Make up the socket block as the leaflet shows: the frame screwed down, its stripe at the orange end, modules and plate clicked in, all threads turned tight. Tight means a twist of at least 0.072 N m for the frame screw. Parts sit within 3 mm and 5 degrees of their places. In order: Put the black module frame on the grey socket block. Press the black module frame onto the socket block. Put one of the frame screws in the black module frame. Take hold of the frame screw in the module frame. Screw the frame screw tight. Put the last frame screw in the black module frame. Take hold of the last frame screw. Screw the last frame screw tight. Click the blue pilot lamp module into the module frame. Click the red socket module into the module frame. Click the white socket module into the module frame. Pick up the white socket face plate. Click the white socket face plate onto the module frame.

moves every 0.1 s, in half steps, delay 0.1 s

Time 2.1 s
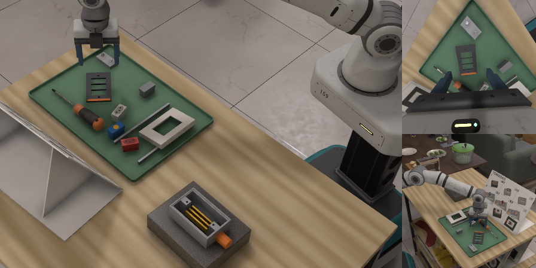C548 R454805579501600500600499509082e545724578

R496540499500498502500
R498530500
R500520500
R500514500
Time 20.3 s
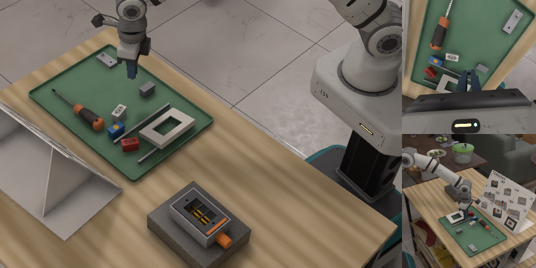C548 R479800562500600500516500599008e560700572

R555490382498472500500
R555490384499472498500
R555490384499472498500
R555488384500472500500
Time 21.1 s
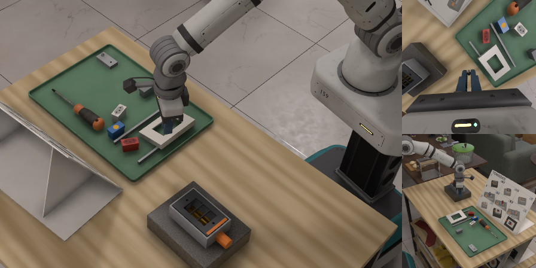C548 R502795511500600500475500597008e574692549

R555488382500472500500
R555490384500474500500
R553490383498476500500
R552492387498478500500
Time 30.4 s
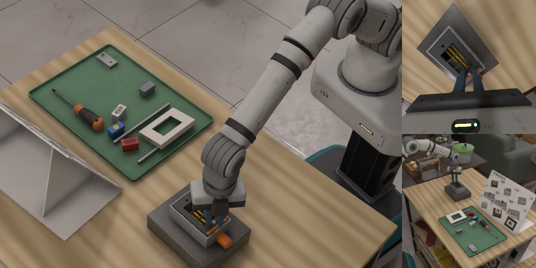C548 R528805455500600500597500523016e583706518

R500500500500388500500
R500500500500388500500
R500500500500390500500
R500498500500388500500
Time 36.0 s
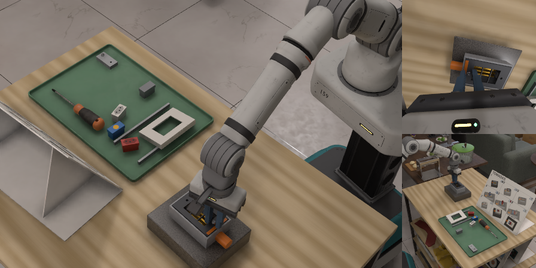C548 R528805456501600500413501549016e583706518

hold
R500500500500472500500
R500500500500442500500
R500500500500416500500
R500498500500398500500
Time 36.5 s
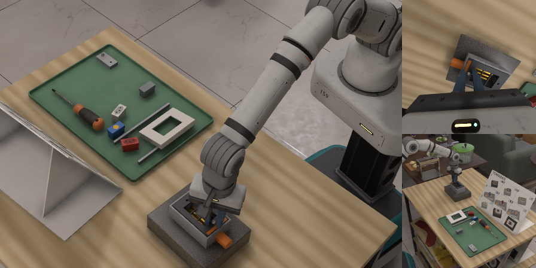C548 R528805456500600500403500523016e583706518

R500498500500390500500
R500498500500388500500
R502500500500388500500
R502500500500388500500
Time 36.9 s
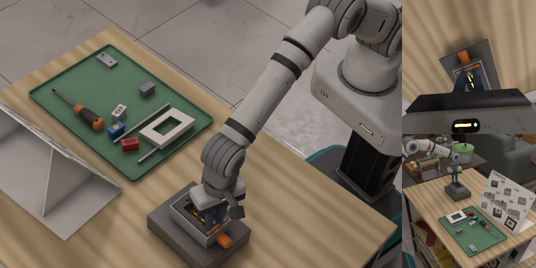C548 R528805455500600500416500446016e583706518

R500500500500388500500
R500500500500388498500
R500500500500388498500
R500500500500388500500
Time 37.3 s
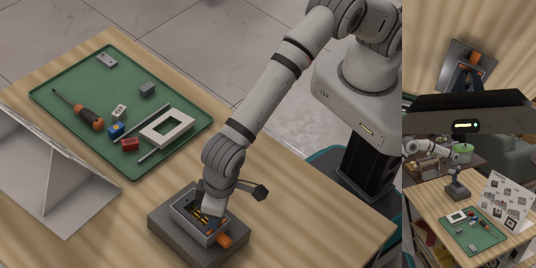C548 R528805455500600500483500401016e583706518

R500498500500388500500
R500498500500388500500
R500500500500388500500
R500500502500388500500
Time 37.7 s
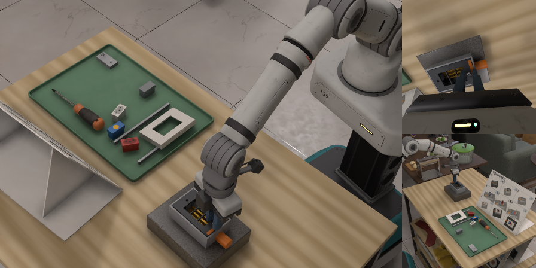C548 R528805455500600500561500421016e583706518

R502500500500388500500
R500500500500388500500
R500500500500388500500
R500498502500388500500
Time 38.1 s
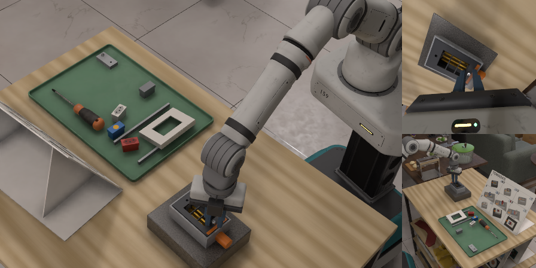C548 R528805455500600499600500492016e583705518

R502498500500388500500
R500498500500388500500
R500500500500388500500
R500500500500388500500
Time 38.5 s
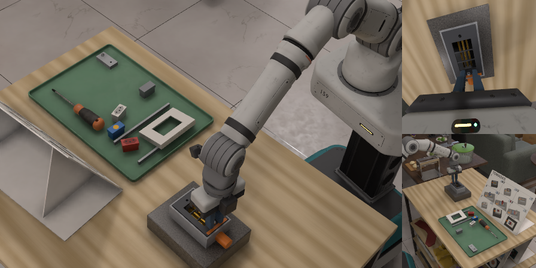C548 R528805455500600499573500568016e583705518

R500500500500388500500
R500500500500388500500
R500500500500388500500
R500500500500390500500
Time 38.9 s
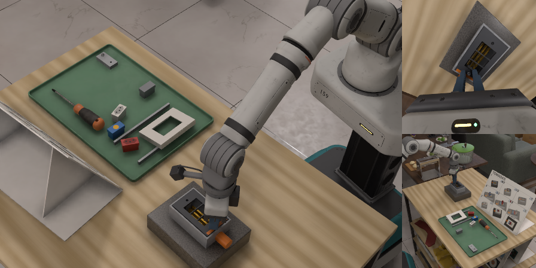C548 R528805455501600500500500600016e583706518

R502500500500408500500
R502498500500432500500
R500498500500462500500
hold
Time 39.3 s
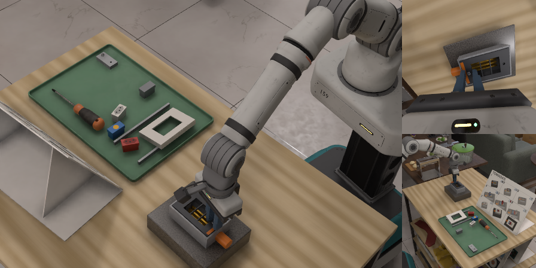C548 R528805455500600500443500582016e583706518

hold
R500500502500500500484
hold
hold
hold
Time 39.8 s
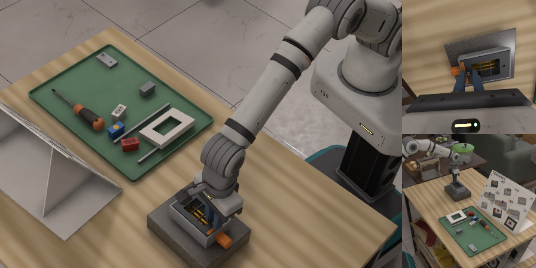C548 R528805456500600500440500580012e583706518

hold
hold
hold
hold
R500498500500528500500
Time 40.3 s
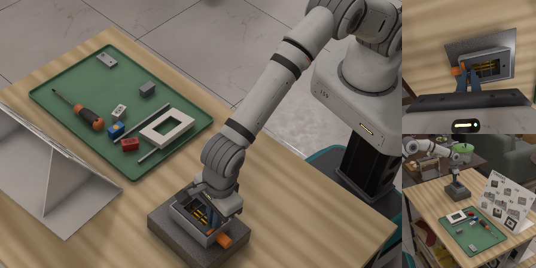C548 R528805455500600500440500580008e583706518

R500498500500558502500
R500498500500586502500
R500498500500602500500
R500498500500610500500
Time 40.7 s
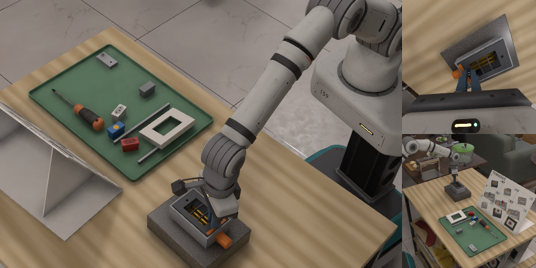C548 R528805455500600500475500597008e583706518

R500498500500612500500
R500498502500612502500
R500498502500612502500
R500498502500612500500
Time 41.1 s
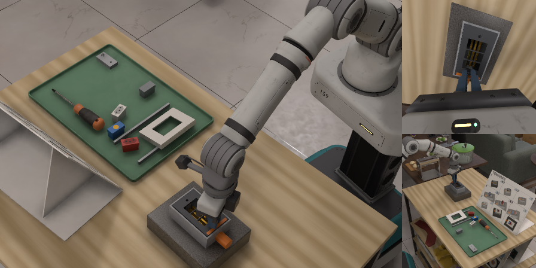C548 R528805455500600500553500585008e583706518

R500498502500612500500
R500498502500612500500
R500498502500612500500
R501498502500612500500
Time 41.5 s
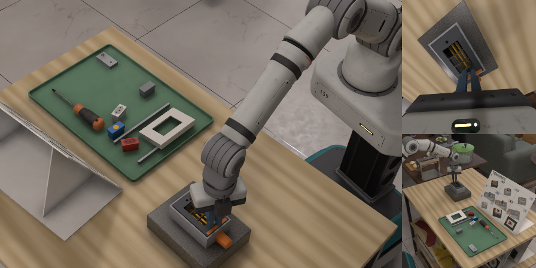C548 R528805455500600500598500518008e583706518

R501498502500612500500
R501498502500612500500
R501498502500612500500
R501498502500612500500
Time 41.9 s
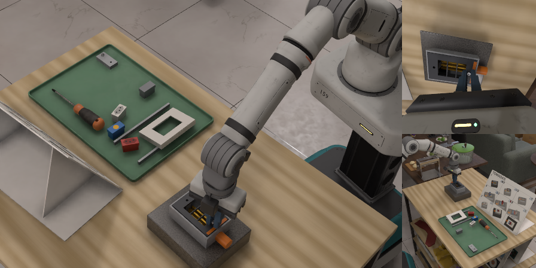C548 R528805455500600499580500440008e583705518

R501498502500612500500
R501498502500612500500
R502498500500612500500
R502498500500612500500
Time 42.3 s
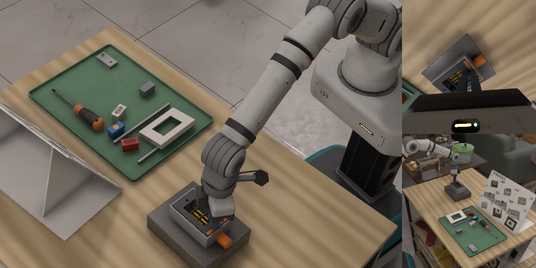C548 R528805455500600500509500400008e584705518

R502498500500612500500
R502498500500612500500
R502498500500612500500
R502498500500612500500
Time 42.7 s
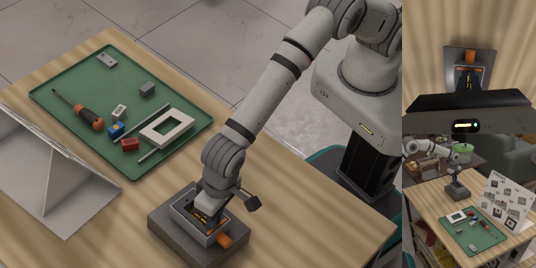C548 R528805455500600500433500426008e583706518

R502498500498612500500
R502498500498612500500
R502498500500608500500
R500498500500590500500
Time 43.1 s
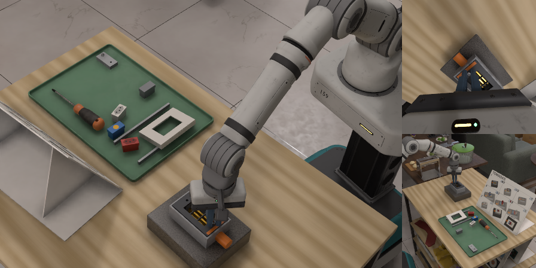C548 R528805455500600500400500499008e583706518

R500498500500568500510
R500498500500538500508
R500498500500514500500
hold
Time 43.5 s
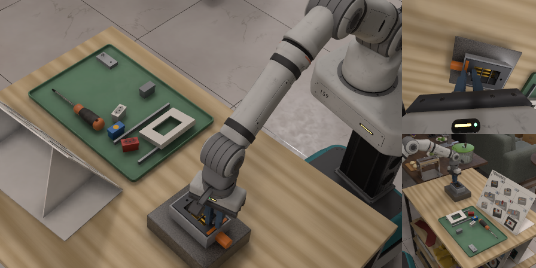C548 R528805455501600500412501548017e583706518

hold
hold
R502500500500472500500
R502500500500442500500
R500500500500414500500
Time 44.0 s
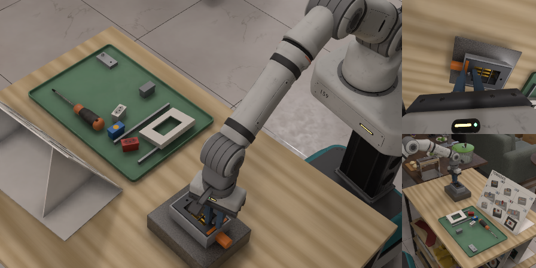C548 R528805455501600500409501543016e583706518

R500500500500398500500
R500500500500390500500
R500500500500388500500
R500498502500388500500
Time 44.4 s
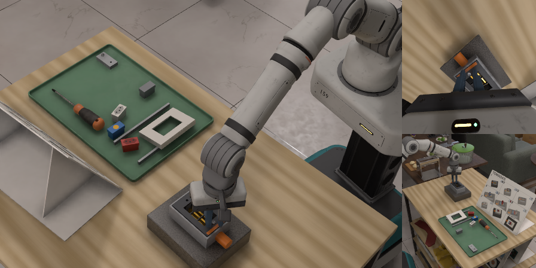C548 R528805455500600500404500473016e583706518

R500498502500388500500
R500500500500388500500
R500500500500388500500
R500500500500388500500
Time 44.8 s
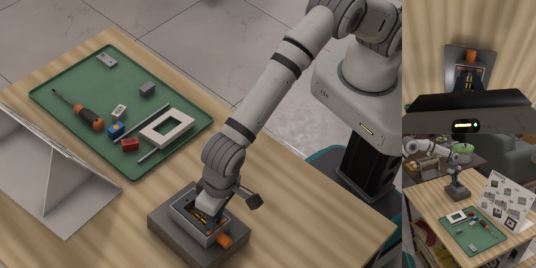C548 R528805455500600500454500411016e583706518

R500498500500388500500
R502500500500388498500
R502500500502388499500
R500500500500388500500
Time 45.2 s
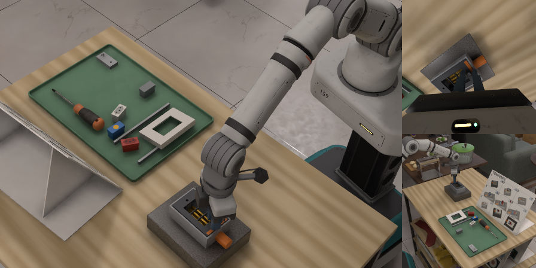C548 R528805455500600499535499406016e583706518

R500498500500388500500
R500498502500388500500
R500500500500388500500
R500500500500388500500
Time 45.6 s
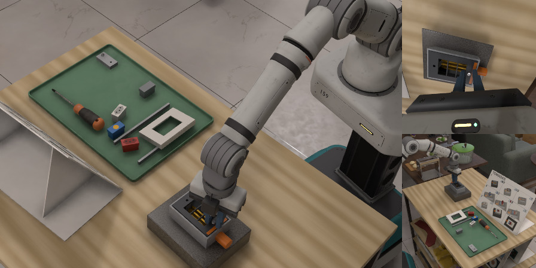C548 R528805455500600500593500462016e583706518

R500500500500388500500
R500500500500388500500
R500500500500388500500
R500498500500388500500
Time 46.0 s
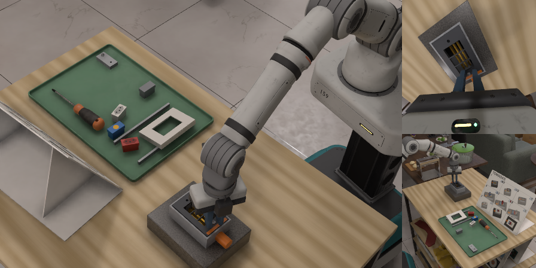C548 R528805455500600500590500543016e583706518

R502498500500388500500
R502500500500388500500
R500500500500388500500
R500500500500388500500
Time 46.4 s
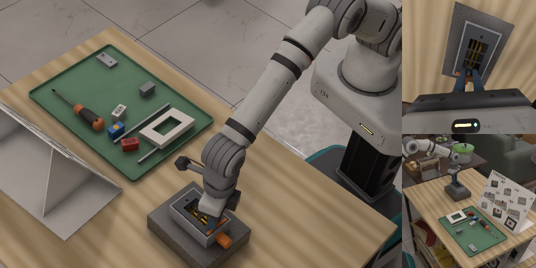C548 R528805455500600500530500596016e583706518

R500498502500392500500
R500498502500408500500
R500500500500432500500
R500500500500462500500
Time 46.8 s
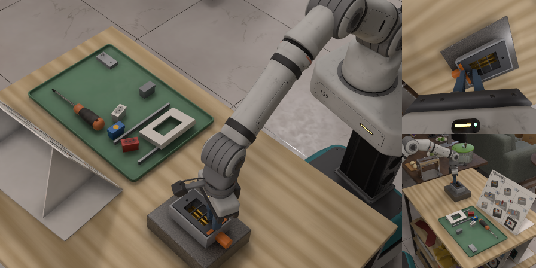C548 R528805456500600500455500589016e583705518

hold
hold
R500500500500500500484
hold
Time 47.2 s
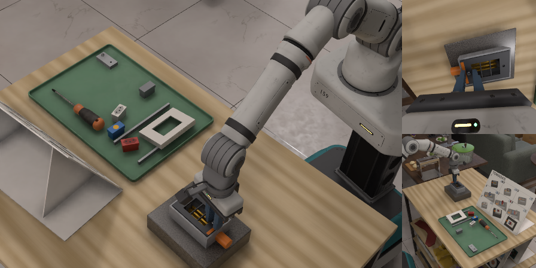C548 R528805456500600500440500580016e583705518

hold
hold
hold
hold
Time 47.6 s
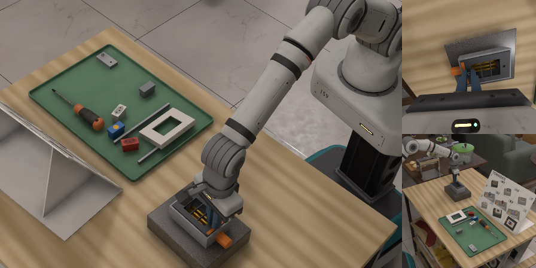C548 R528805455500600500440500580008e583706518

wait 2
R500500500500528500500
R500500500500560500500
R500500500500586500500
R500500500500602500500
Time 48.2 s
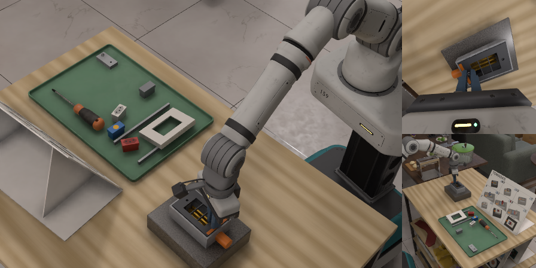C548 R528805455500600500466500594008e583706518

R500498500500610500500
R500498500500610500500
R500498502500612500500
R500498502500612502500
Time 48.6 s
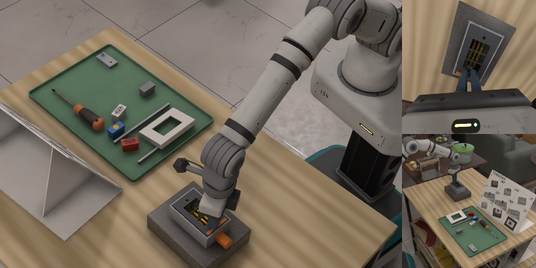C548 R528805455500600500544500590008e583706518

R500498502500612502500
R500498502500612500500
R500498502500612500500
R501498502500612500500
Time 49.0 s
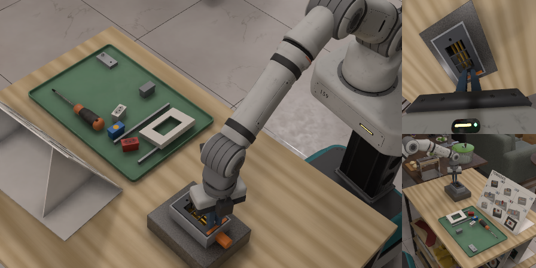C548 R528805455500600500596500528008e583706518

R501498502500612500500
R501498502500612500500
R501498502500612500500
R501498502500612500500
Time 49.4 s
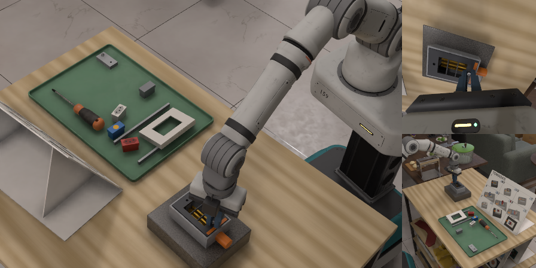C548 R528805455500600499586500448008e583705518

R501498502500612500500
R501498502500612500500
R502498500500612500500
R502498500500612500500
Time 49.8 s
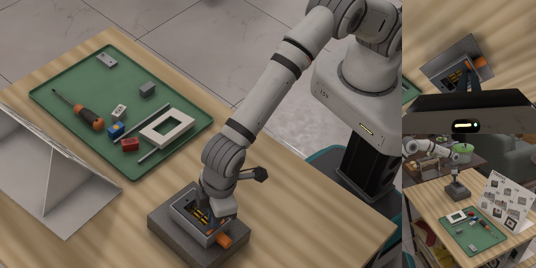C548 R528805455500600500520500402008e584705518

R502498500500612500500
R502498500500612500500
R502498500500612500500
R502498500498612500500
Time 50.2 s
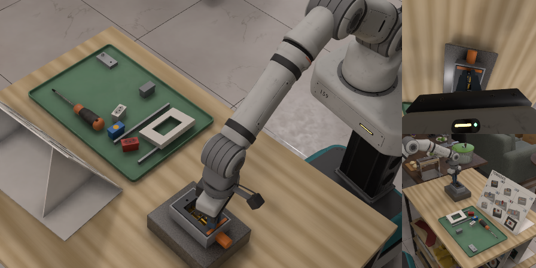C548 R528805455500600500441500419008e583706518

R502498500498612500500
R502498500500612500500
R502498500500612500500
R502498500500608500500
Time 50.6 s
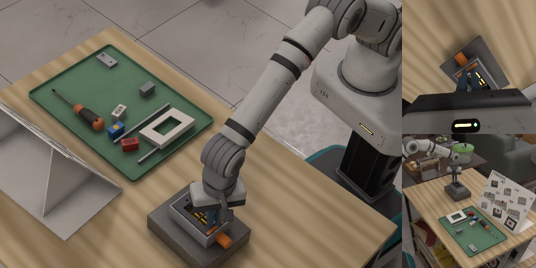C548 R528805455500600500401500488008e583706518

R502498500500592500500
R500498500500568500510
R500498500500538500508
hold
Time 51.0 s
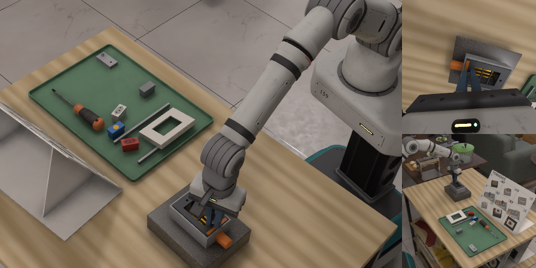C548 R528805455500600500412500547008e583706518

hold
hold
hold
R502500500500472500500
R502500500500442500500
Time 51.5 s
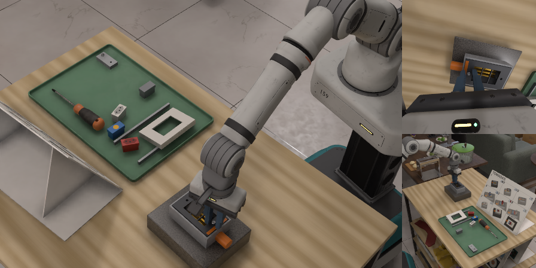C548 R528805455500600500412500547016e583706518

R500500500500416500500
R500500502500398500500
R500500502500390500500
R500498500500388500500
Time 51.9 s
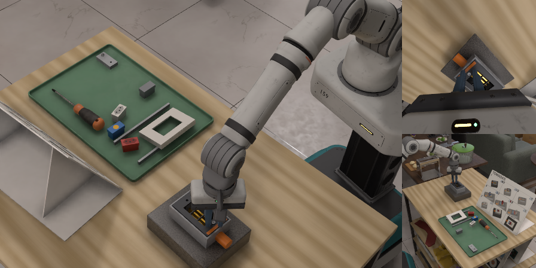C548 R528805456500600500401500483016e583706518

R500498500500388500500
R500500500500388498500
R500500500500388498500
R500500500500388500500
